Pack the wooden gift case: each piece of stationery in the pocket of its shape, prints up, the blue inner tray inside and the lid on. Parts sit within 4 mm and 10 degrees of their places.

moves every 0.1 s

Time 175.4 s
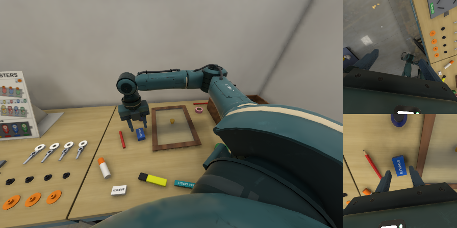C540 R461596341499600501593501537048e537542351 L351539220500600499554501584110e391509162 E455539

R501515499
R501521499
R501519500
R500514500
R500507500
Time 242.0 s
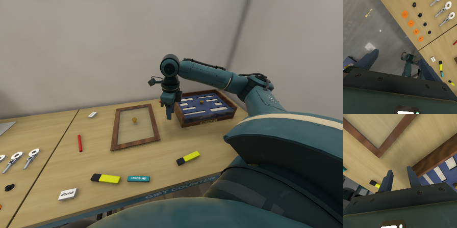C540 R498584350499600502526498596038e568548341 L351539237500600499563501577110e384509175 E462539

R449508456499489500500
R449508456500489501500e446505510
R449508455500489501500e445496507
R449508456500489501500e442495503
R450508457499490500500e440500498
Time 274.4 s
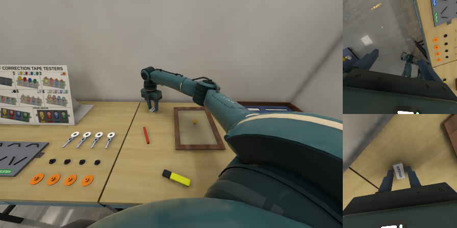C540 R471606390499600501588501453033e531553344 L351539237500600499563501577110e384509175 E462539

R500500500
hold
R502499499
R512493498e516495502
R526485496500501500500e532492503
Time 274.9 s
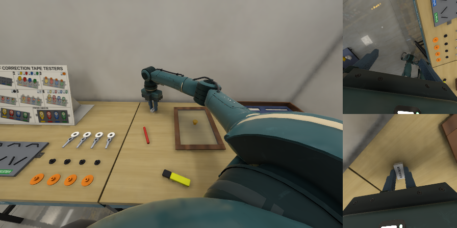C540 R472605390499600501588501453023e534552345 L351539237500600499563501577110e384509175 E462539

R544481492500504501500
R558482489499508500500
R565484488499513500500
R566484488499517500500
R566484487499519500500
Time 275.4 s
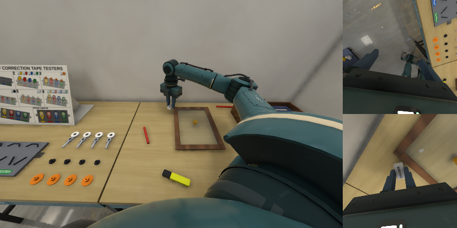C540 R501595385498600502579502438023e564549342 L351539237500600499563501577110e384509175 E462539

R566484487499521500500
R566485487499521500500
R567485487499521499500
R566485488499521499500
R566485488499521500500
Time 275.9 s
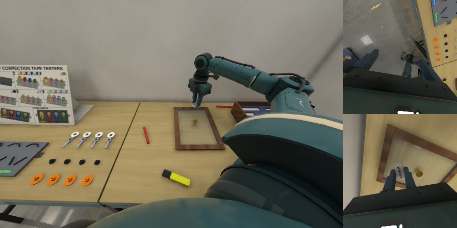C540 R536587379499600502551502414023e592543327 L351539237500600499563501577110e384509175 E462539

R567485488499521500500
R566486488500521500500
R566487488500521500500e529489461
R566489487500520500500
R566493487499518500500
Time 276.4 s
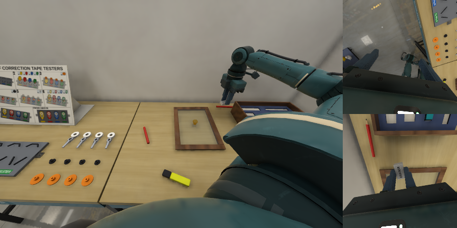C540 R571581372499600502515502401023e609536307 L351539237500600499563501577110e384509175 E462539

R567498488499516499500
R562509489500511499500
R552519490500506499500
R534524493
R516522497500501500500
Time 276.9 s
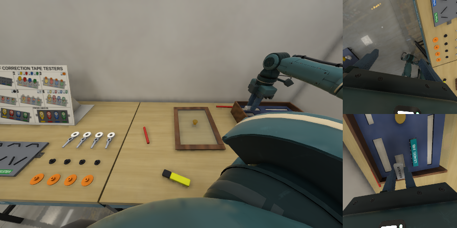C540 R599587367499600501498501400023e615533293 L351539237500600499563501577110e384509175 E462539

R505514500e501504498
hold
hold
R499500500
hold
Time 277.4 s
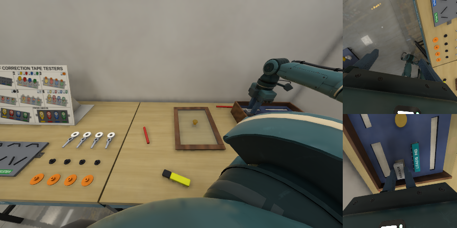C540 R601590367499600501497501400023e615534292 L351539237500600499563501577110e384509175 E462539

hold
hold
R499500500
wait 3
R502502498
R503504496500501499500
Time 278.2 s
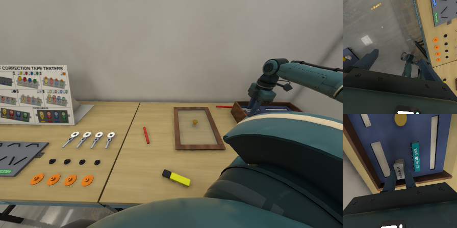C540 R601591367499600501497501400023e615534292 L351539237500600499563501577110e384509175 E462539

R503504496
R501504499
R500505500
R500506500
R500504500
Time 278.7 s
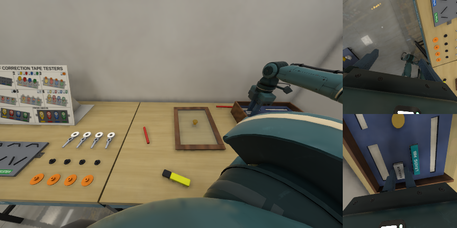C540 R601593366500600501496501400023e615533291 L351539237500600499563501577110e384509175 E462539

hold
hold
R500500500500500500510
R500500500500500500506
hold
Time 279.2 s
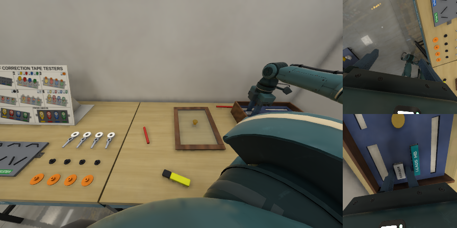C540 R601594366500600501496501400029e615533291 L351539237500600499563501577110e384509175 E462539

hold
R498492500
R495477499500499500500
R481466496500496500500
R460466493500491500500
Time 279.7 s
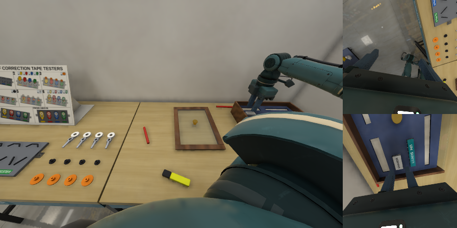C540 R596583365500600501500501400029e615533291 L351539237500600499563501577110e384509175 E462539

R443476491500483500500
R435488489499474500500e495507517
R433498488499468500497
R432505489500465500500
R431509488500464500500
